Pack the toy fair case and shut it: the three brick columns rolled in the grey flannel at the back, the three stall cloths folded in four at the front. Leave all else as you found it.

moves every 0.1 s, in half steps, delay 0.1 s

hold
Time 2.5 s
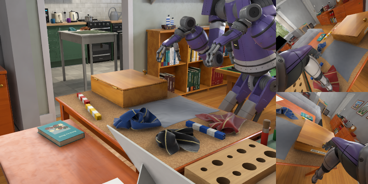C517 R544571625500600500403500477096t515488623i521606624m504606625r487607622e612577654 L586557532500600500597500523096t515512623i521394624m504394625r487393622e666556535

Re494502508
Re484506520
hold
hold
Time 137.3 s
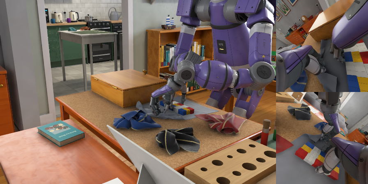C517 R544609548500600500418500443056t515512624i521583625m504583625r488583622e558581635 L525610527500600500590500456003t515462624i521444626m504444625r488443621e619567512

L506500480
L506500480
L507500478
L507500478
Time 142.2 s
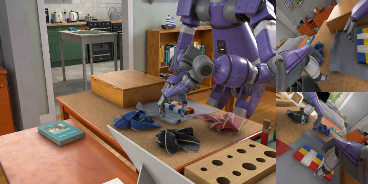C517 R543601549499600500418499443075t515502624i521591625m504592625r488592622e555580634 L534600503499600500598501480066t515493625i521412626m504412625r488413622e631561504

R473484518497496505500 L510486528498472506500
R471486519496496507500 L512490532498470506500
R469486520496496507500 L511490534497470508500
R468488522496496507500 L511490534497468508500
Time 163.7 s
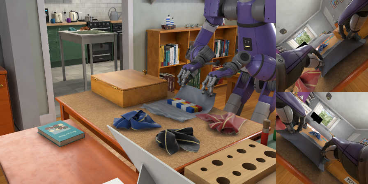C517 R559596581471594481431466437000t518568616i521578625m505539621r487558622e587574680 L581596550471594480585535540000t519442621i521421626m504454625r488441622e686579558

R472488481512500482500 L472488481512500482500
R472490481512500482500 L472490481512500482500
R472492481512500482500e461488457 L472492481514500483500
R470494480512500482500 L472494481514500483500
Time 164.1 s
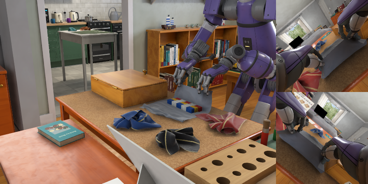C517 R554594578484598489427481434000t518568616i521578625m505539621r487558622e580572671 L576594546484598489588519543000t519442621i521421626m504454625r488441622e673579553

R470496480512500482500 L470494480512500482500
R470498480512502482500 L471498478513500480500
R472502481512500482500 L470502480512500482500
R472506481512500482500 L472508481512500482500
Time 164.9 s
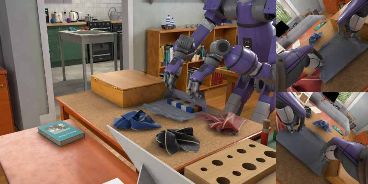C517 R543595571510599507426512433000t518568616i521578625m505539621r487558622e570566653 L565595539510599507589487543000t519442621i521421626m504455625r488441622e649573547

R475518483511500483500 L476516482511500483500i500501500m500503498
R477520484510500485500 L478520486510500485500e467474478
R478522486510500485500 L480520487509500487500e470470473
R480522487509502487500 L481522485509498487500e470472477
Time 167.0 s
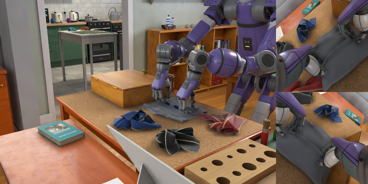C517 R534607564535591524433542438022t516530624i521567625m504566625r487568622e566558636 L556606533536590524582457538029t515476625i521432625m504431625r488432622e632560541

Lt500499500m500501500
Rm500499500
Lt500498500
hold
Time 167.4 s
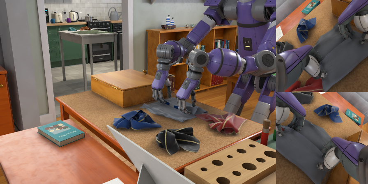C517 R534607564535591524433542438028t515525625i521567625m504568625r487568622e566558636 L556606533536590524582457538028t515475625i521432625m504432625r488431622e632560541

hold
R498500499499500502500 L498500499498500503500
R497500498497500505500 L497500498496500507500
R495500497493500510500 L495500497493500510500
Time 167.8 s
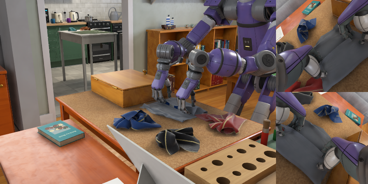C517 R534607564534591523433540438028t515525625i521567625m504568625r487568622e566558636 L555606532534591523583460539027t515474624i521432625m504432625r488431622e633560540

R495500497491500513500 L493500496491500513500
R496500495491500513500 L493500496490500515500
R494500494490500515500 L494502494490500515500
R493500496490500515500 L494502494490498515500
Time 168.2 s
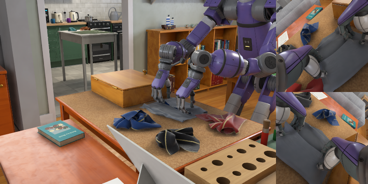C517 R532607563524596517429529436027t515525625i521567625m504568625r487568622e567561639 L554607531524596516586471541027t515474624i521432625m504432625r488431622e637563541

R493504496491500513500 L493504496490498515500
R493506496489500512500 L492506497491500513500
R493506496489500512500 L492506494491500513500
R493506496491500513500t500501500 L493506493491500513500
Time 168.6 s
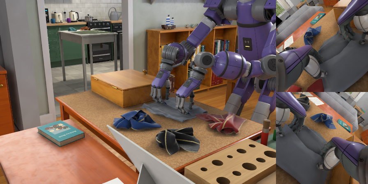C517 R530607562515598510427518434029t515524625i521567625m504568625r487568622e569563643 L552607530514598510588483543029t515476625i521432625m504432625r488431622e640565541

R492508494493500514500 L494508494491500513500
R492510494492500512500 L493510493492500512500
R491512496493500510500t500504499 L490510493493500510500t500495499
R487508494494500508500t501506499 L489508491494500508500t500493499
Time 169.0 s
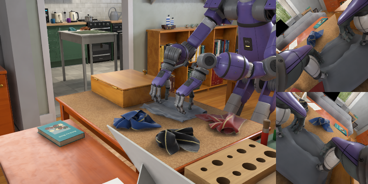C517 R529607560507600504426508433031t515521625i521567625m504568625r487568622e570564645 L550607529506600505589493544032t515479625i521432625m504432625r488431622e643567542

R484504492496500507500t501507499 L488504489496500507500t500492499
R482494491496500507500t501508499 L484496487496500507500t500491499
R482486491 L482486488496500507500
R482480488497500505500 L482478488
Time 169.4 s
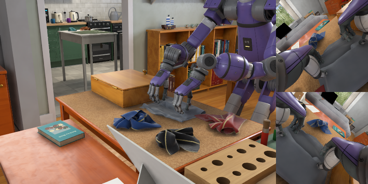C517 R525605558503600502426503433024t516528624i521567625m504568625r487568622e569564644 L547606527502600502590497544024t515471624i521432625m504432625r488431622e642566541

R484478487497500505500t499499500 L483476489497500505500t500501500
R482482488t499497501 L482484488t500503500
R478486486 L478488486t500504501
R475492483499500502500 L475490483
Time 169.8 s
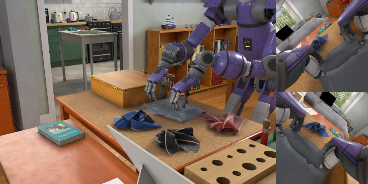C517 R521601556501600500426501433026t515527624i521567625m504568625r487568622e567561641 L543602524500600501590500544026t515473624i521432625m504432625r488431622e639564541

R475496483t500499500 L478494483
R480496487 L480496487
R485496490 L485496490499500502500
hold
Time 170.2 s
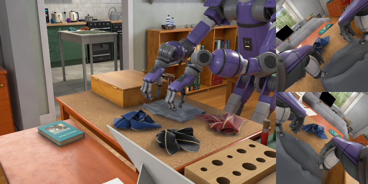C517 R517601553500600500426500433027t515526625i521567625m504568625r487568622e566559638 L539600521500600500590500544027t515474625i521432625m504432625r488431622e635561540

L498500499
hold
hold
R503500502t500495500i500506500m500505500r500506500 L502500504t500505500i500495500m500495500r500495500
R508500503499498502500t500489500i500511500m500511500r500511500 L504500508499502502500t500510500i500490500m500490500r500490500
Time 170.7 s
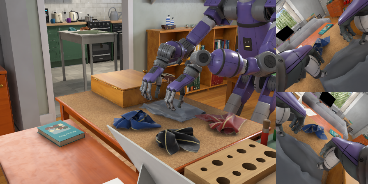C517 R517600553500600500426500433029t515525625i521568625m504569625r487569622e566559638 L538600521499600500590501544029t515475625i521431625m504431626r488431622e635561540

R513500502498496503500i500511500r500511500e499506516 L506500513496504502500t500511500i500490500m500490500r500490500
R518500502497494505500t500493500 L508500517495506504500m500493500
R517500504498494506500 L508500517497506505500i500497500r500497500
R519498503498494506500m500501500 L509500518497506505500
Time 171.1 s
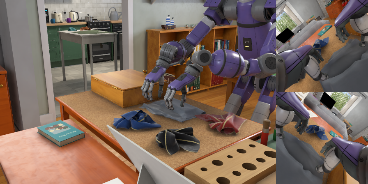C517 R520600553497600498428496430049t515515625i521579625m504579625r487580622e566561641 L540600524496600497591504541049t515485625i521421625m504421626r488421622e638564541

R519498503497496505500 L509500518497506505500
R519500503497494505500 L508498520497506505500
R517500504497494505500 L508500517497506505500
R519500503497494505500 L508500517497506505500
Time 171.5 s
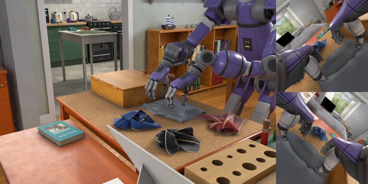C517 R524600554493600496431492428050t515514625i521579625m504579625r487580622e568563644 L541600528493600495593509537050t515486625i521421625m504421626r488420622e641566541

R519500503496496507500 L509502518495506504500
R517500504496496507500 L508500520495506504500
R514500504497496505500 L506498516497504505500
R511498502499496502500 L505500511498504503500
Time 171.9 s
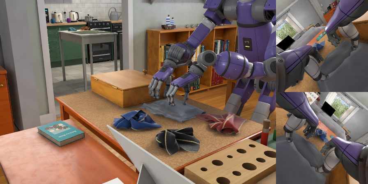C517 R527600554489599492434487426050t515514625i521579625m504579625r487580622e570565648 L543600531489599492594513533050t515486625i521421625m504421626r488420622e645568542

hold
hold
hold
R503502502 L502502501
R506506502 L504504505
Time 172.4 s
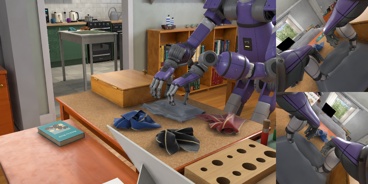C517 R528600554489599492435487425050t515514625i521579625m504579625r487580622e570565648 L543600532489599492594513532050t515486625i521421625m504421626r488420622e645569542

R509508504499500502500 L507506507
R511508505 L509508508
R510510507 L509510508
R508512506 L507510507502498501500
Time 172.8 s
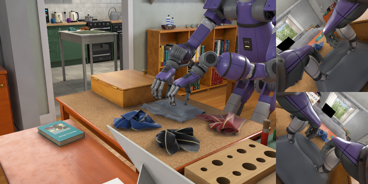C517 R530601555488599492435486425050t515514625i521579625m504579625r487580622e571567650 L545601533489599492594513532050t515486625i521421625m504421626r488420622e647570543

R505510503500498500500 L504510505
R502510501 L502510501
R500510500 L500510500
R500510500 L500510500
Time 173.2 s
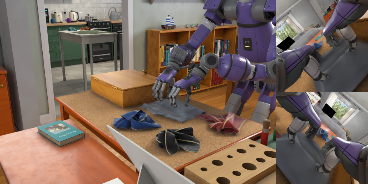C517 R531603556488599492436486425050t515514625i521579625m504579625r487580622e572567651 L545603534488599493594514533050t515486625i521421625m504421626r488420622e648570544

R500508500 L500508500
R500506500 L500506500
R500504500
hold
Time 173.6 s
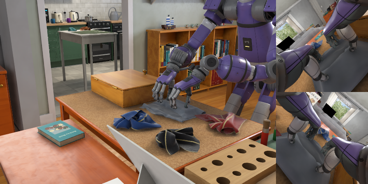C517 R531605556488599492436486425050t515514625i521579625m504579625r487580622e572568651 L545605534488599493594514533050t515486625i521421625m504421626r488420622e648571544

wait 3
R500502500
R500504500 L498502499
Rt501499500 L498504499
hold
L500504500
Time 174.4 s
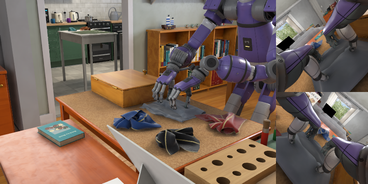C517 R531605556488599492436486425050t515515624i521579625m504579625r487580622e572568651 L545605534488599493594514533050t515486625i521421625m504421626r488420622e648571544

Lt500500499
R500504500 L500504500
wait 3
Rt501499500 L498504499
hold
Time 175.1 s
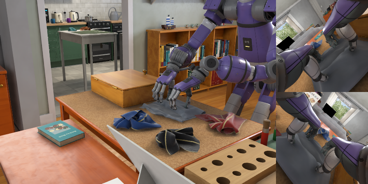C517 R531605556488599492436486425050t515515624i521579625m504579625r487580622e572568651 L545606534488599493594513533050t515485624i521421625m504421626r488420622e648571544

Lt500500501
L500502500
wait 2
Lt501501500
R503504502t501498500 L503504502
R506506506 L508504503
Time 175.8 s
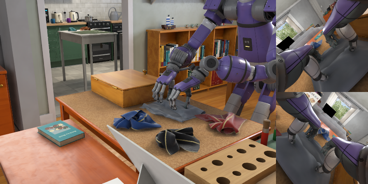C517 R531605556488599492436486425049t515515624i521579625m504579625r487580622e572568651 L545606534488599493594513533049t515485624i521421625m504421626r488420622e648571544

R509506508 L511502505t501502500
R509506508 L511504505
R509506508 L508504506
R509506508 L508504506
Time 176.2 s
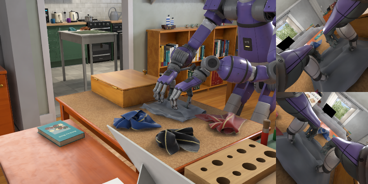C517 R532605557488599492436486425049t515516624i521579625m504579625r487580622e573568652 L547606535488599493594514533049t515485624i521421625m504421626r488420622e650572545

R509506508t501496501 L510504507
R509506508 L510504507t500503501
R510504507 L510504507
R510504507t500497500 L511504505t500504501
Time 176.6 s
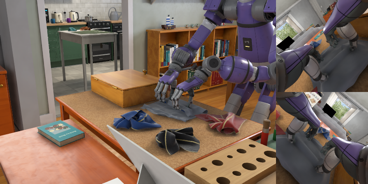C517 R534605559488599492436486425049t516515625i521579625m504579625r487580622e574569654 L549606536488599493593514533048t515484625i521421625m504421626r488420622e652572545

R510504507 L511504505t500504500
R509504508t499497500 L509504504t500505500
R509506508 L508504506
R507506507 L510504507
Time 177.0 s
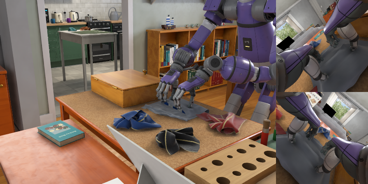C517 R536606560488599492436486425050t516514624i521579625m504579625r487580622e575570656 L551606538488599493594513533049t515485625i521421625m504421626r488420622e654573545

R506504506 Lt500505499
Rt499496500
hold
Lt499503500
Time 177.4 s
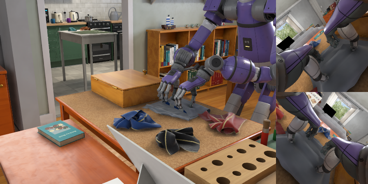C517 R537606561489599492436486425050t516514624i521579625m504579625r487580622e575570656 L552606538488599493594514533051t516487624i521421625m504421626r488420622e654573546

hold
R499500502 L501498498
R499494502t498496500 L501494498
R497486501 L502486497
R496480499 L501480496t499501501
R492480497500502500500t500501500 L498478492501500498500t499498500
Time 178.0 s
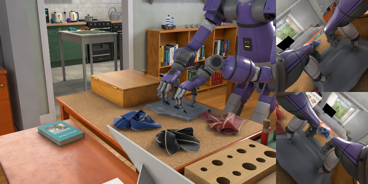C517 R537604561488599492435486425053t514511624i521579625m504579625r487580622e574570656 L552604538488599493594513533053t515489624i521421625m504421626r488420622e654573545

R488482497502504497500t501503500 L496482485t500497500
R481486497503504495500 L492486476503498495500
R474488495503506495500 L492490468504496493500
R470492494504508493500 L492490466504494493500
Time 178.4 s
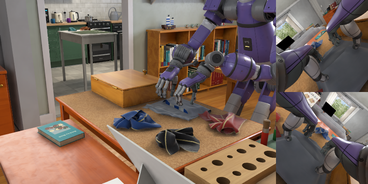C517 R534601560490599494434489426051t515513624i521579625m504579625r487580622e572568653 L551601534491599494594510534051t515487624i521421625m504421626r488420622e651571542

R470492494504508493500 L492490466504494493500
R470492494504506493500 L492490466504496493500
R472492496504506493500 L493492464504496493500t500499500
R472492496504508493500 L491492463503496495500
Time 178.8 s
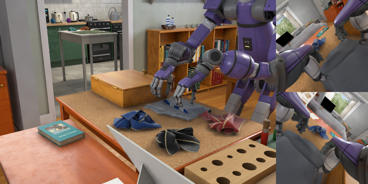C517 R528599559495600497429495429051t515514624i521579625m504579625r487580622e569565648 L550599527496600497593505537051t515486624i521421625m504421626r488420622e647567539

R473490494504508493500 L492492466503496495500
R477492494503506495500 L493492471502496494500
R483494496502504497500 L494494479
R491498499 L497498491501498498500
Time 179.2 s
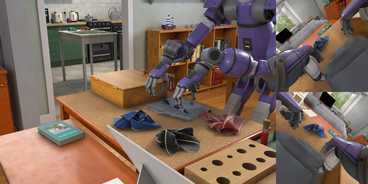C517 R523597558499600500426500433051t515514624i521579625m504579625r487580622e567562644 L548597521500600499592500540050t515486624i521421625m504421626r488420622e643564537

hold
hold
R503502499t500503500i500497500m500497500r500497500 L501502503t500497500i500503500m500503500r500503500
R503504499500498500500t500508500i500492500m500491500r500491500 L499502504501502498500t500492500i500508500m500509500r500509500
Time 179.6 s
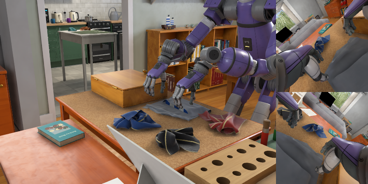C517 R522597558500600501425500433050t515514624i521579625m504579625r487580622e567562644 L548597520500600500591500541049t515485624i521421625m504421626r488421622e643564537

R506504499501496498500t500512500i500488500m500488500r500488500 L499504509t500488500i500512500m500512500r500512500
R507504497501496498500t500512500i500488500m500488500r500488500 L497504512501504498500t500489500i500512500m500513500r500512500
R509504497501496498500t500511500i500488500m500487500r500487500 L497506515t500490500i500512500m500513500r500513500
R509504497501496498500t500511500i500488500m500488500r500488500 L497504512501502498500t500490500i500512500m500511500r500511500
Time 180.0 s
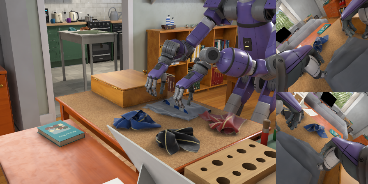C517 R523598558501600501427501431022t515527625i521565625m504565626r487565622e567562644 L548598522501600500592499539022t515473624i521435626m504436626r487435622e643564538

R508506498501496498500t500510500i500495500m500494500r500494500 L497506512501502498500t500490500i500506500m500506500r500506500
R507506497501496498500t500504500i500495500m500496500r500496500 L497504512501504498500t500497500i500505500m500504500r500504500
R508506496499496497500i500499500 L496504514501504498500t500496500
R508504496499496497500t501505498i500495499m500497499 L496504514t501495499i500505499m500503499
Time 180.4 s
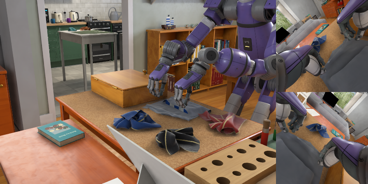C517 R525599557502600502429503429007t515535625i521558626m504557626r487557622e567562643 L547599525503600501593497537007t515465625i521443626m504443626r487442622e642564539

R508504498501496498500t500502500i500499500m500500499 L497506512501502498500t500498500i500501500m500500499
R508504498501496498500 L497506512501504498500t500499500
R509504497501496498500m500501500 L497504512m500499500
R508504496501496498500 L497504512503502499500i500499500
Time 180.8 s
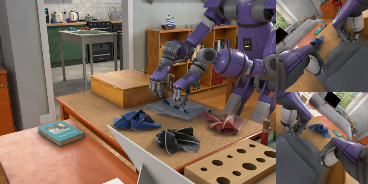C517 R527600557503600502431504427004t515537625i521556625m504557625r487557622e568562643 L546600527503600502594496535004t515463624i521444626m504443625r487443622e641565540

R508504496501496498500 L497504512503502499500
R507504497501496498500 L497504512501504498500
R507506497501496498500 L497504512501504498500
R507506497 L496506514
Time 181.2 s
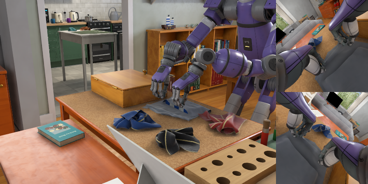C517 R529601556504600503434505425005t515537625i521556625m504557625r487557622e568562643 L545601530504600503594495533004t515463624i521444626m504443625r487443622e640565540

R508504498501496498500 L497506512501502498500
R508504498 L497504512501502498500
R507504497499496497500 L498502511501502498500
L498502506501502498500
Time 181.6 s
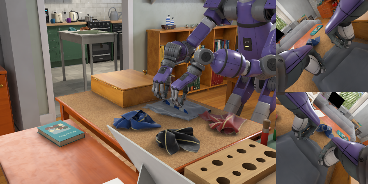C517 R530602556505600504436506424005t515537625i521556625m504557625r487557622e568563643 L545602533506600504595494531004t515463624i521444626m504443625r487443622e639565541

L499502504
R500500500
hold
hold
R500510500 L498510499
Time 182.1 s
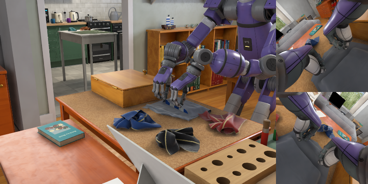C517 R530602555506600503436506424005t515537625i521556625m504557625r487557622e568563643 L545602533506600504595493531004t515463624i521444626m504443625r487443622e639565542

R500518500 L498518499
R500524500 L500524500
R500520500 L499522502
R500522500 L499522502
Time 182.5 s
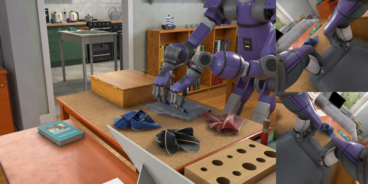C517 R530606555506600504436506424005t515537625i521556625m504557625r487557622e569564643 L545606533506600504595493531004t515463624i521444626m504443625r487443622e639566543

R500522500 L500520500
R500524500 L500522500
R500520500 L500520500
R502514501 L499514502
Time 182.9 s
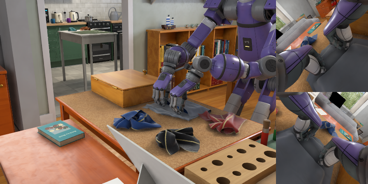C517 R530611556506600504436507423005t515537625i521556625m504557625r487557622e570564642 L545611533506600504595493531004t515463624i521444626m504443625r487443622e639566544

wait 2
R500500500
hold
R500502500 L500502500
L500504500
R500504500 L500506500
hold
R500506500
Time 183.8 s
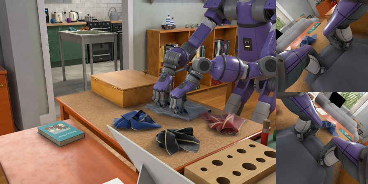C517 R530611555506600503436506423004t515537625i521556625m504556625r487557622e571565642 L544611533506600504595493531004t515463624i521444625m504444625r487443622e639566544

hold
R500504500
hold
Rm500500501
hold
Li501498500
hold
Rm500501501
Ri501502501m500502501
Rt500498500i501504501m500504501r500502500 Lt500503500i500495501m500496501r500497500
R502504504t500492500i501511500m500511500r500508500 L504504501t500509500i500488501m500489501r500491500
R504504505t500487500i500519499m500519500r501509499 L506504502t500514500i500480500m500481500r500491499
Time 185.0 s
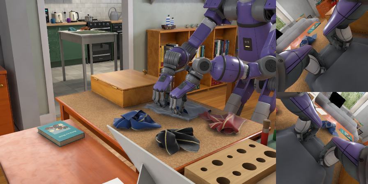C517 R531611556506600503436506423008t515535625i521558625m504558625r487559622e571565643 L544611533506600504595493531009t515465624i521442625m504441625r487440622e639566544

R504502505t500484500i500525498m501523499r501513500 L506504502t500516500i499475499m500477500r500488500
R502502504i499522498m501521499r500511500 L506504502t500511500i499478499m500480499r500489500
R502502504i499515499m500515500r500509500 L507504500i499484499m500486500
R504502505i500502501m500509500 L507504500i500492500
